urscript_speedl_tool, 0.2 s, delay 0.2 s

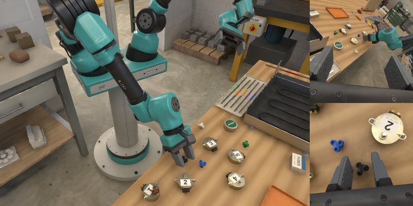R 99 616 449, 35 82 -45, -79 0 -61, 36. L 307 401 848, -18 20 -96, -92 -39 9, 94. Camera 1444, 0 64 77, 100 0 0

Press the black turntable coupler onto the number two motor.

speedl(in_tool([0.000, 0.000, 0.000, 0.00, 0.00, 0.00]), a=5) # right
rq_move(157) # right
speedl(in_tool([0.000, 0.000, 0.000, 0.00, 0.00, 0.00]), a=5) # left
rq_move(0) # left
